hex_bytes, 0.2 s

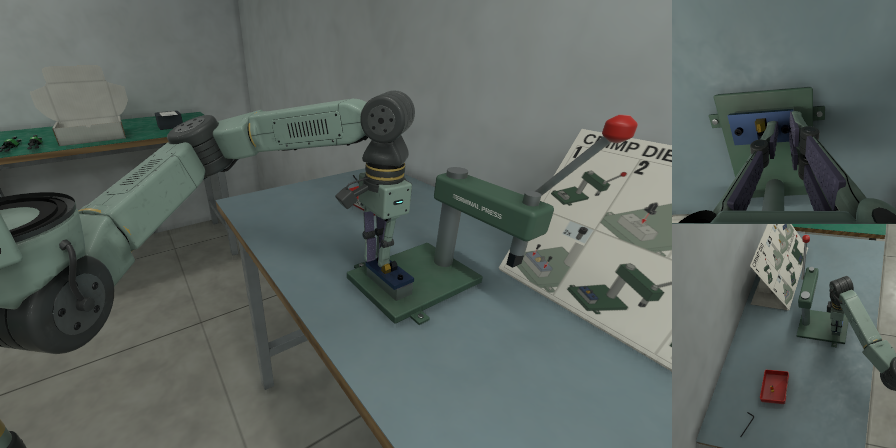R 77 348 541, 0 100 0, -44 0 90, 15. Base. Camera 416, 0 47 88, 100 1 0

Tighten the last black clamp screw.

7FC8008037FE8002A9E0F800800800
